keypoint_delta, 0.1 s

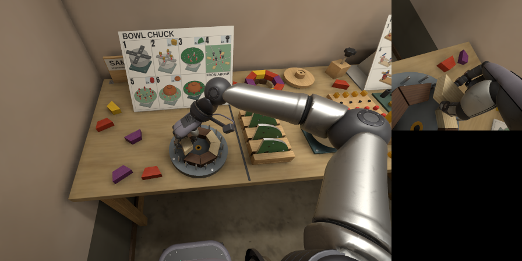R -31 498 305, -1 100 0, -93 -1 -36, 17, tips 13 19 104, 13 58 105, 6 38 52, -8 36 47. Base. Head -6 54. Camera 1447, 0 81 58, 100 0 0

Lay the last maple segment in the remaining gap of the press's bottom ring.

R488511498485499498515499505t502518495i502483495m500500500r500500500 B500500500 E500500
